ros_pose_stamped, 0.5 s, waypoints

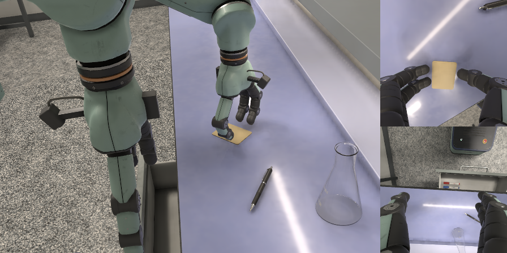R 582 -310 207, 0 0 -100, 0 100 0, 152, tips 0 -92 177, 15 90 178, -15 90 178. L 776 88 27, 0 0 -100, -62 -79 0, 58, tips 0 41 166, 15 -40 167, -15 -39 167. Camera 670 -721 578, -1 84 -55, 99 -6 -11
right_pose: {position: {x: 0.5824, y: -0.3102, z: 0.2067}, orientation: {x: 0.000, y: -1.000, z: 0.000, w: 0.000}}
right_gripper: {position: 0.1523}
right_thumb: {thumb_x: 0.0000, thumb_y: -0.0918, thumb_z: 0.1767}
right_index: {index_x: 0.0152, index_y: 0.0901, index_z: 0.1782}
right_middle: {middle_x: -0.0152, middle_y: 0.0901, middle_z: 0.1782}
left_pose: {position: {x: 0.7763, y: 0.0879, z: 0.0266}, orientation: {x: -0.946, y: 0.325, z: 0.001, w: 0.000}}
left_gripper: {position: 0.0578}
left_thumb: {thumb_x: 0.0000, thumb_y: 0.0409, thumb_z: 0.1656}
left_index: {index_x: 0.0152, index_y: -0.0395, index_z: 0.1673}
left_middle: {middle_x: -0.0152, middle_y: -0.0392, middle_z: 0.1670}

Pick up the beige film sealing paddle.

right_pose: {position: {x: 0.5823, y: -0.3103, z: 0.2067}, orientation: {x: 0.000, y: -1.000, z: 0.000, w: 0.000}}
left_pose: {position: {x: 0.7773, y: 0.0855, z: 0.0104}, orientation: {x: -0.923, y: 0.384, z: 0.001, w: 0.001}}
left_gripper: {position: 0.0582}
left_thumb: {thumb_x: 0.0000, thumb_y: 0.0410, thumb_z: 0.1655}
left_index: {index_x: 0.0152, index_y: -0.0395, index_z: 0.1668}
left_middle: {middle_x: -0.0152, middle_y: -0.0393, middle_z: 0.1669}
